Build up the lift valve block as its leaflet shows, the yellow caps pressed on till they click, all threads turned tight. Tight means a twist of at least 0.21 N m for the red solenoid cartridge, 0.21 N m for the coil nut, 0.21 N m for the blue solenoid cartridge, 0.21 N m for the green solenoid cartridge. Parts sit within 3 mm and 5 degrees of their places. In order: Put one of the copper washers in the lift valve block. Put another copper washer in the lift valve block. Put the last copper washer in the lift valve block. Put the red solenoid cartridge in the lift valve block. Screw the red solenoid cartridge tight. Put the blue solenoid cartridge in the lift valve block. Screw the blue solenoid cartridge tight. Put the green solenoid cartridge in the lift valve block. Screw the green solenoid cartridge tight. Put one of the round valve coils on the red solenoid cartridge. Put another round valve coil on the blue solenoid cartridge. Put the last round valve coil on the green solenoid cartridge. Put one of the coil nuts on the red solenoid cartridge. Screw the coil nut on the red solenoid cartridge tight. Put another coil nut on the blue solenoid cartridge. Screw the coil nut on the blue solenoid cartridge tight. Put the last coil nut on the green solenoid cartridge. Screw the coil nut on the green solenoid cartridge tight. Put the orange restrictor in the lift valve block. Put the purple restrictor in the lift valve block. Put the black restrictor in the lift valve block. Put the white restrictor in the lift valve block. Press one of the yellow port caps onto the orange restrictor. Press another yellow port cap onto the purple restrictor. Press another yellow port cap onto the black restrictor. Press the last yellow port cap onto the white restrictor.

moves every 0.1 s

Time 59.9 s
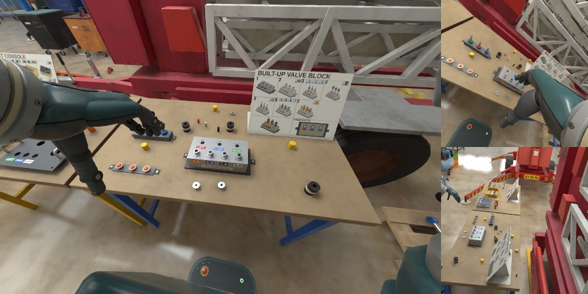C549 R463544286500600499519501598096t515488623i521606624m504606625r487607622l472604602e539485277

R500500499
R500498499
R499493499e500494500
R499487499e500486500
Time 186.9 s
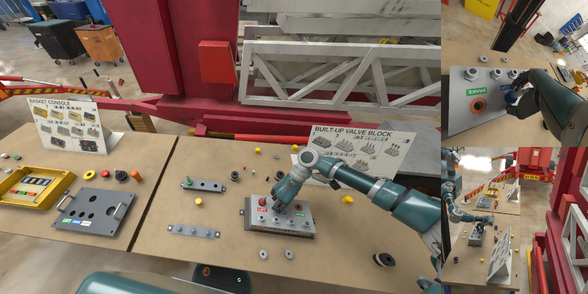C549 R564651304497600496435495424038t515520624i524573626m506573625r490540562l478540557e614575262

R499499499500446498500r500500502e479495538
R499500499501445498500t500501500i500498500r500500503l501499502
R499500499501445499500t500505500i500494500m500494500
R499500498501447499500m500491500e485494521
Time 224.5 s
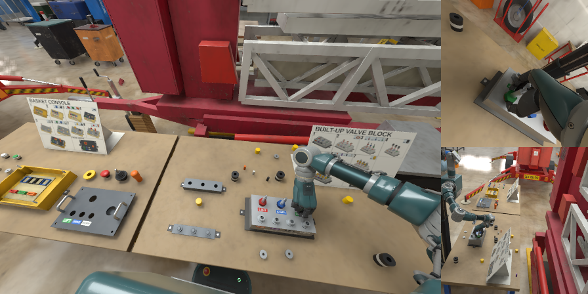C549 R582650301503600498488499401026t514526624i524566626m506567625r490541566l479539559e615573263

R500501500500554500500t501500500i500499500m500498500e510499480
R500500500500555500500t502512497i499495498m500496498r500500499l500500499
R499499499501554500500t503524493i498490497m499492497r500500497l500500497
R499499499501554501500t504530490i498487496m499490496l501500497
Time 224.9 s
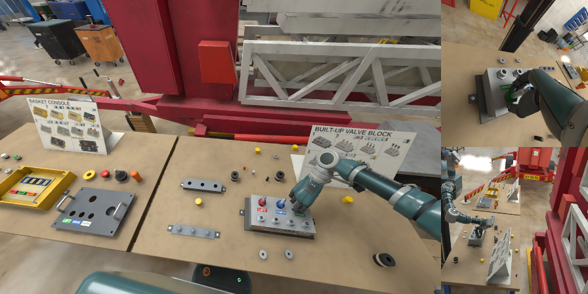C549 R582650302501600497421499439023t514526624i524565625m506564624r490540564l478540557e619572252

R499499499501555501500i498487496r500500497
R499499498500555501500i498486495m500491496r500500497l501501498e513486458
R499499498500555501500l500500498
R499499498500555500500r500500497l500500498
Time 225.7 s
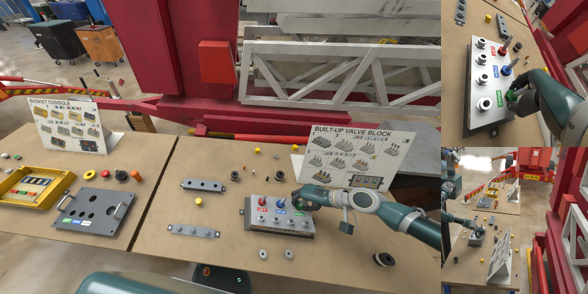C549 R583650302497600498428499570022t514528624i525566625m506564624r490541558l478541552e626561223

R498499499500526500500t504520493i497487496m500493497r500501498
R498498499t502511498i499494499m500496499r500501500
R498498499501494500500t499500500i501500500m499500500r500500501l500500501
R497499499501479500500t500499500i501501500m500501500r500499501
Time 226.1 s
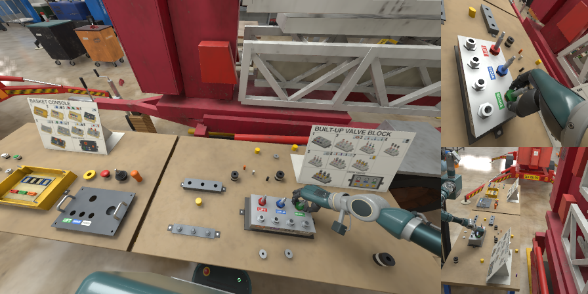C548 R583650302497600499434499575024t514527624i525567626m505565625r490542557l478541552e626560220

R497499499500475500500t500498500i500501500m500502500
R497499499500470500500t500498500i499502500m500502500
R497499499500459499500t500497500i500503500m500503500e498511526
R497500500501450499500t500495500i500505500m501506500r500500502l501498502
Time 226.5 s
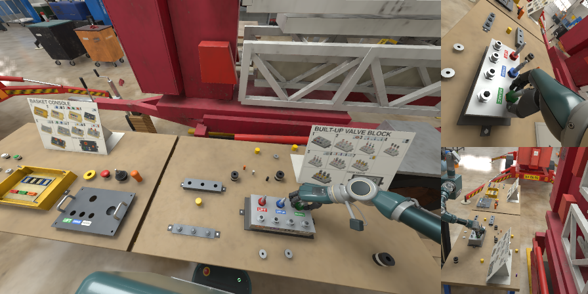C548 R582651302498600497405499532030t514524624i525570626m506569625r490541558l478541552e626564228

R497500500501446499500i500504500m501507500l500499502
R498500500500445499500m500503500r500499505l500499502e491515544
R498499500500446499500t501499500i499500499l501499505
R498499500500446499500r500500504l501499505
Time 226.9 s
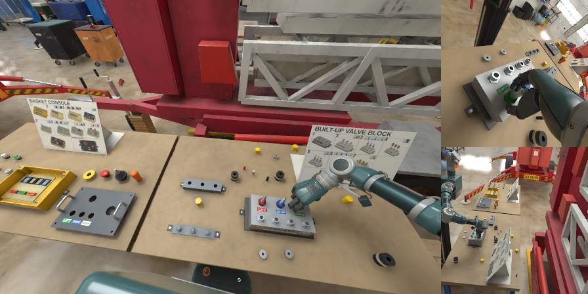C549 R582650302499600498411498454037t515521624i524573625m506573625r490540563l479539557e622570245

R499500498500446498500r500501503
R499500498500446498500r500500502e485504537
R499500499500446498500r500500502l500500501
R500500500500446498500t500504500i500497500m500497500
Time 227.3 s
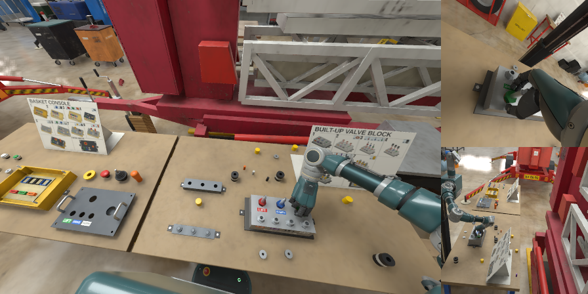C549 R582650301501600498471499404037t515521624i524572625m506573625r490540566l479539559e616572259

R500500499500446498500i500491500m500491500e490498521
R500500499501454498500t500504500i500496500m500496500
R499499499501475498500t500504500i500496500m500496500
Ri500501500m500497500
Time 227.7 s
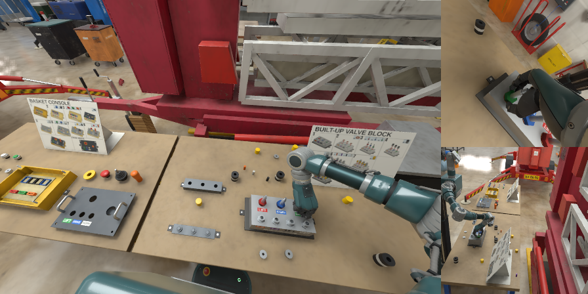C549 R582650301503600500523499403027t515525624i524568625m506566625r490540566l479539560e614572265

R499500500500499499500t500506498i499496499m500497499r500500499l500500499
Rt501517495i499491497m500493497r500500497l500500498
R499500500500508500500t502526491i498486496m500489495l501500497
R499500500500529500500r500500497
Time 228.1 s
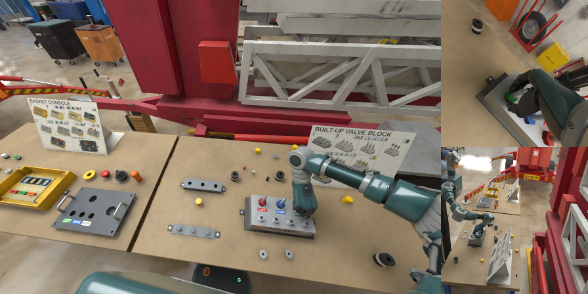C549 R582650302503600499514499401024t515527623i524566625m506565624r491540563l479539557e613572265

R499500500501547500500t503525491i498486496m500488495r500500497l501501497
R499500499501553501500e510500481
R499500499500554501500r499500497l500500498
R499500500500554501500r499500497l500500498
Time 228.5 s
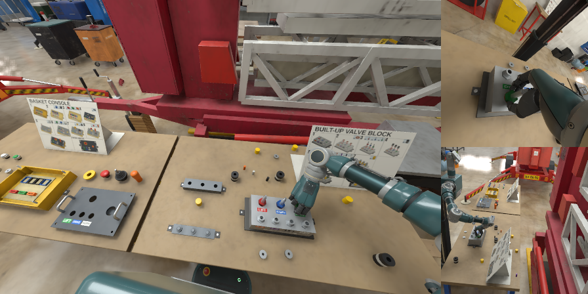C549 R582650302502600497440499420023t514527623i524566625m507565624r490540560l479539554e617572257

R499500499500554501500
R499500499501554501500r500501497l500501498
R500500499501554500500e513489460
R500499498500554500500
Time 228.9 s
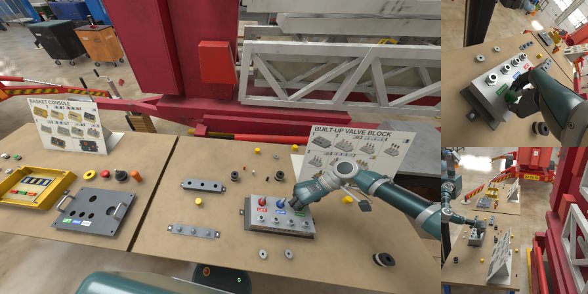C549 R582650302500600497401500488023t514527623i524566625m507565624r490541557l478540552e623570242

R500499498500554501500t505525491r500501499l500501499
R500500498501554501500
R500499498501549500500
R500499498501538500500r500502499
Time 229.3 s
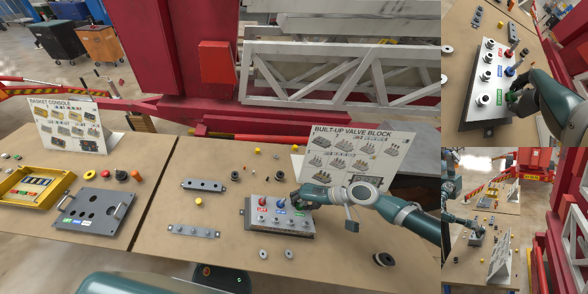C548 R583651302498600498419500559023t514528623i524566625m507565624r490542556l478541551e626563225

R499499498501530500500
R499499498501526500500
R499499498500520500500t503518495i499490497m499491497
R498499498500502500500t501505499i500497499m500497499r500499500
